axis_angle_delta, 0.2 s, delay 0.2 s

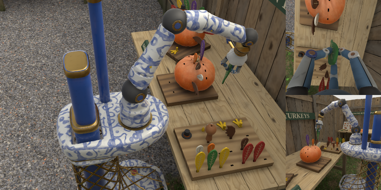R 546 90 325, 4 36 -93, 94 -34 -9, 1, tips 0 -11 145, 5 5 143, -5 6 143. Base. Camera -123 -958 1230, 16 72 -68, 98 -22 0

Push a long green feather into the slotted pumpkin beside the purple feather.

position: -2.2 9.0 1.2; rotation: 0.28 -0.31 0.91 16.0; gripper: 1.9; thumb: 0.0 2.2 -1.4; index: -2.3 -1.6 -2.0; middle: 2.2 -1.5 -1.9
base: 0.0 0.0 0.0
